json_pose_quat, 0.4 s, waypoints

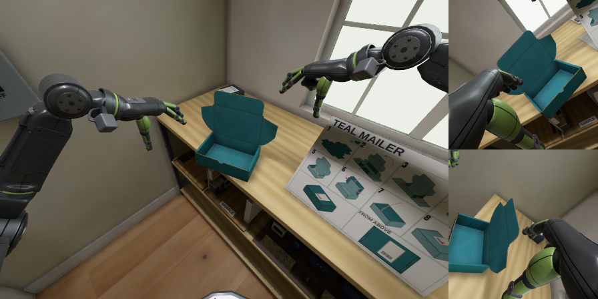R 545 -235 1193, 21 17 -96, 75 60 27, 96, tips 15 -12 123, 23 105 125, 6 106 125, -9 40 67, -21 39 60. L 500 143 1126, 17 -20 -97, -64 72 -26, 96, tips 15 12 123, 21 -106 124, 4 -106 125, -12 -107 122, -27 -101 104. Base. Camera 104 -6 1440, 72 -3 -70, -4 -100 0
{"right": {"position": [0.545, -0.235, 1.193], "rotation": [0.058, 0.428, 0.893, 0.122], "gripper": 0.096, "thumb": [0.015, -0.012, 0.123], "index": [0.023, 0.105, 0.125], "middle": [0.006, 0.106, 0.125], "ring": [-0.009, 0.040, 0.067], "little": [-0.021, 0.039, 0.060]}, "left": {"position": [0.500, 0.143, 1.126], "rotation": [0.045, -0.352, 0.927, -0.123], "gripper": 0.096, "thumb": [0.015, 0.012, 0.123], "index": [0.021, -0.106, 0.124], "middle": [0.004, -0.106, 0.125], "ring": [-0.012, -0.107, 0.122], "little": [-0.027, -0.101, 0.104]}, "base": [0.000, 0.000, 0.000]}

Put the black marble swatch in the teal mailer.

{"right": {"position": [0.546, -0.235, 1.193], "rotation": [0.058, 0.428, 0.894, 0.121], "thumb": [0.015, -0.011, 0.123], "index": [0.024, 0.105, 0.125], "ring": [-0.009, 0.041, 0.067]}, "left": {"position": [0.501, 0.143, 1.126], "little": [-0.028, -0.104, 0.102]}, "base": [-0.014, -0.091, 0.121]}
